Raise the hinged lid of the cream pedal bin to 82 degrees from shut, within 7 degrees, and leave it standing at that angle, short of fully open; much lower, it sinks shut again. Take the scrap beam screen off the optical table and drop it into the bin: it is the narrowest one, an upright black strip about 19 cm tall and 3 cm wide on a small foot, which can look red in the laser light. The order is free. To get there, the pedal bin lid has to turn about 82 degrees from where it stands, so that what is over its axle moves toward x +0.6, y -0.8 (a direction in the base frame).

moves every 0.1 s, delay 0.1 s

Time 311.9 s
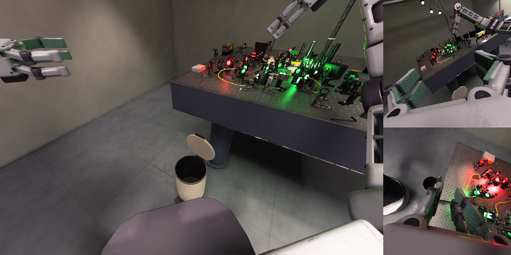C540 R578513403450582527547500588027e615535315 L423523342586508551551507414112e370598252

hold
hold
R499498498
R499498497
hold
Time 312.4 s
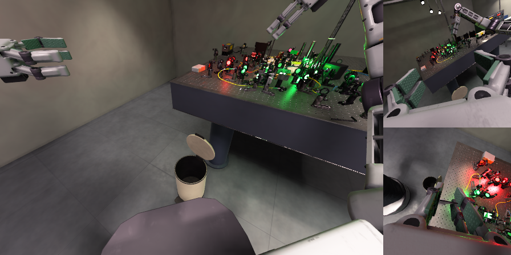C541 R578513403450582527547500588027e615535314 L423523342586508551551507414112e369598252

R499498498
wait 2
R490506493500501500500
R480516487500502500500
R474524483500503500500e519520489
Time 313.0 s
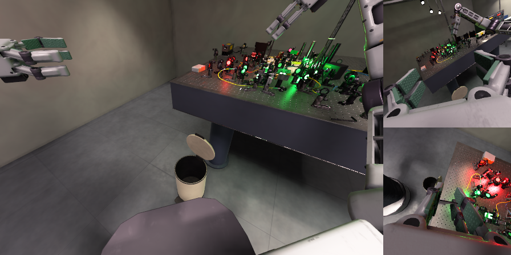C541 R575515401450582528549499587027e618539313 L423523342586508551551507414112e369598252

R469528481500503501500
R466532480500503501500
R466534481499503500500
R467536483499503500500
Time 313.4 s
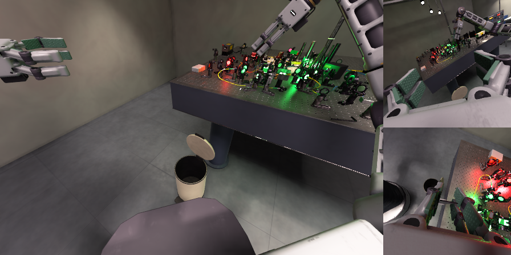C540 R562529394452582531553499585027e626548307 L423523342586508551551507414112e369598252

R468538485500503500500
R469540486500503500500
R471541488499503501500
R473543490499503501500
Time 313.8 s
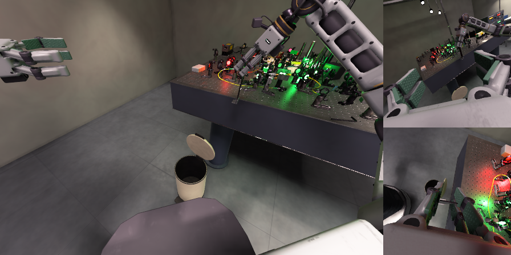C540 R548546388453582533557499582027e630554303 L423523342586508551551507414112e370598252

R474544493500503500500
R475544495500503500500
R476545496500504500500
R478546497500504500500e499507502
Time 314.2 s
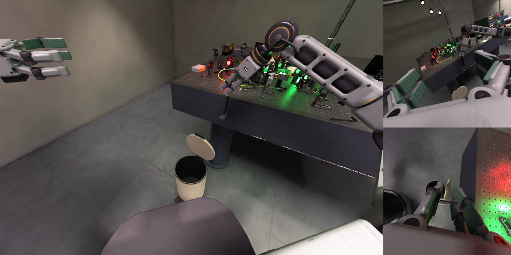C540 R537566386455582535561500579027e631559302 L423523342586508551551507414112e370598252

R479546498500503500500
R480545500500503500500
R481546501500503500500
R482547502500503500500
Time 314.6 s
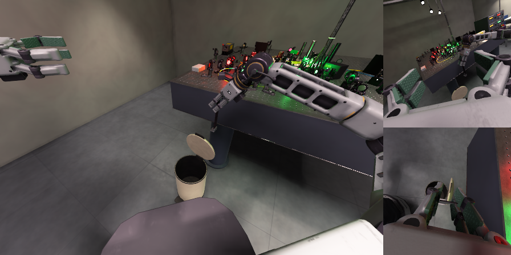C540 R527587386457582537565500576027e630562304 L423522342586508551551507414112e369598253

R482547503500503500500
R482548503500503500500
R483548503500504500500
R484547503501504500500
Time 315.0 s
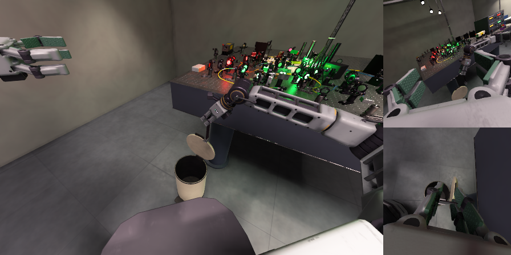C540 R519608387459582539569500573027e625569308 L423522342586508551551507414112e370598253

R483547504501503500500
R483547504500503500500
R483548504500504500500e481518511
R483548504501504500500e480517511
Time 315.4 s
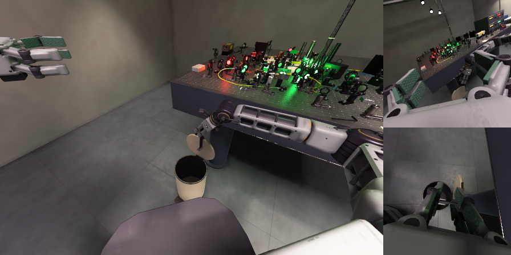C540 R511630389460582541572500569027e619577312 L423522342586508551551507414112e370598253

R483547504501503500500
R483548503500503500500
R483547504500504500500
R484545504500504500500
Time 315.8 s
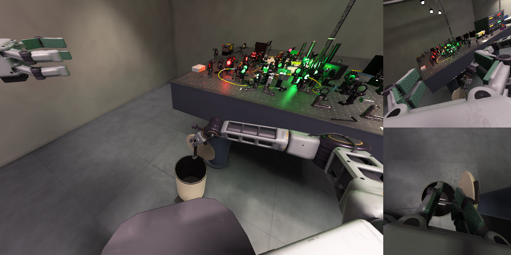C540 R503652391462582543576500565027e609587315 L423523342586508551551507414112e370598252

R485543504500503500500
R488534503501502500500
R492523502501502500500
R497511502
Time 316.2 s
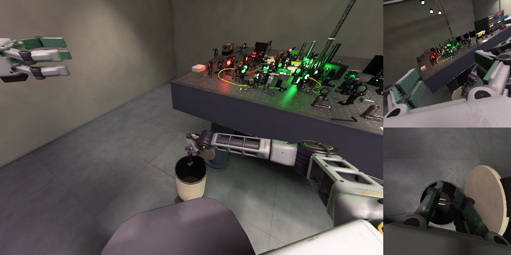C541 R497670392464582545578500562027e601595316 L423523342586508551551507414112e370598252

hold
R501498500
hold
hold
hold
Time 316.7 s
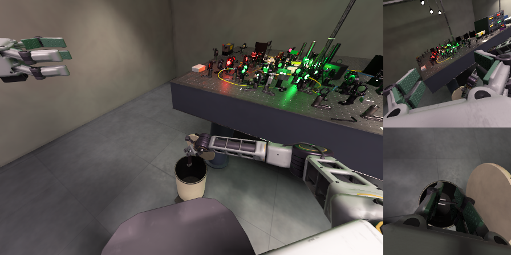C540 R497672393464582545579500562027e601596317 L423523342586508551551507414112e370598252

R501498500
R502498501
hold
hold
hold
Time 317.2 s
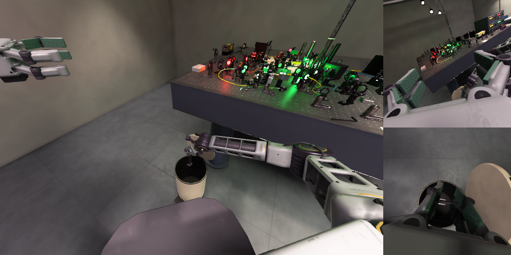C540 R497672393464582545579500562027e601596317 L423523342586508551551507414112e370598252

R500511499
R500525498e490508501
R501535498
R500537499
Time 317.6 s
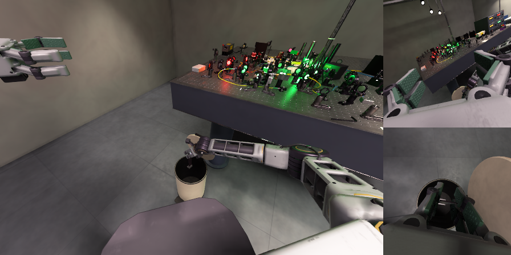C540 R497682393464582545579500562027e598599316 L423523342586508551551507414112e370598252

R501540498
R500539499
R501539499
R501540499
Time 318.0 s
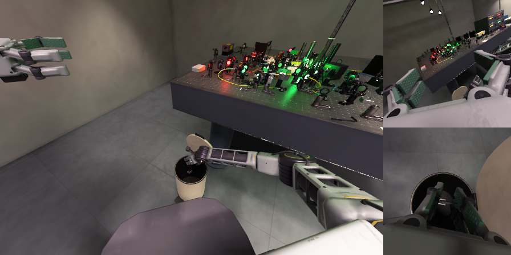C540 R497700393464582545579500562027e591607314 L423523342586508551551507414112e370598252

R501540499e476515497
R500537498e475513498
R500530499
R500522499500500499532
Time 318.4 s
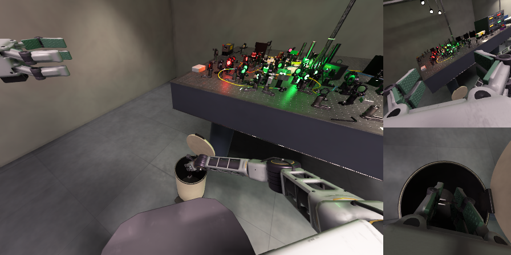C540 R497717393464582545579500562027e582613313 L423523342586508551551507414112e370598252

R501511499
hold
hold
hold
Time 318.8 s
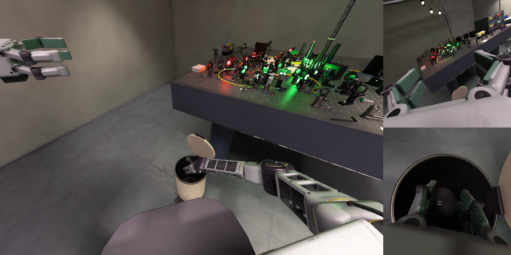C540 R497720393465582545579500562060e579614312 L423523342586508551551507414112e370598252

hold
R500496498500500500540
R501486495500500500540
R501473492500500501540
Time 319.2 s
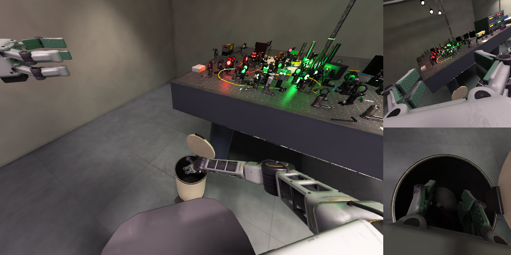C541 R497718392465582545579500562071e582614312 L423523342586508551551507414112e370598252

R501461489500500501540
R501453486500500500524
R502449485e529481502
R501449485e526480503
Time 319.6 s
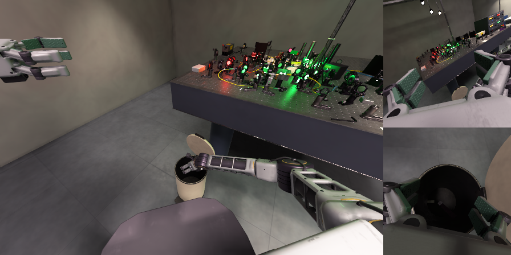C540 R498699387465582546579500562112e595607312 L423523342586508551551507414112e370598252

R501450484e523481502
R501450484e521481501
R502451485
R501453487
